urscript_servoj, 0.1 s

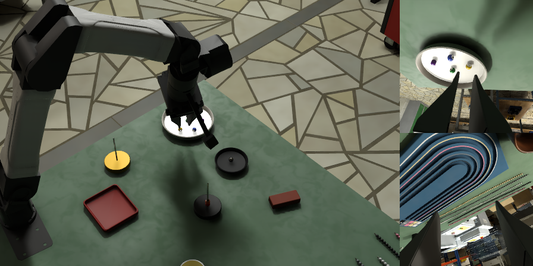R joints -8 -28 129 44 83 11, 316 -307 130, 59 3 -81, 22 95 20, 75. L joints 4 22 95 56 115 80, 447 306 49, 14 41 -90, -97 23 -5, 19. Camera 27 -424 898, 37 58 -72, 85 -53 0
servoj([-0.1361, -0.4872, 2.2444, 0.7598, 1.4564, 0.1961]) # right
rq_move(0) # right
servoj([0.0677, 0.3770, 1.6557, 0.9847, 2.0042, 1.3892]) # left
rq_move(189) # left

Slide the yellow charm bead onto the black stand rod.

servoj([0.0644, 0.4139, 1.6418, 0.9851, 2.0586, 1.3926]) # left
